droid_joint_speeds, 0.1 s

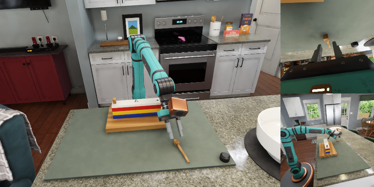R joints -28 2 102 2 37 -3, 720 362 57, 55 33 -77, -51 86 0, 35. Base. Camera 1345 391 610, -84 -25 -48, -25 97 -5

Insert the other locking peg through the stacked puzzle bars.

[0.00, 0.02, 0.10, 0.01, -0.12, -0.01, 0.68, 0.000, 0.000, 0.00]
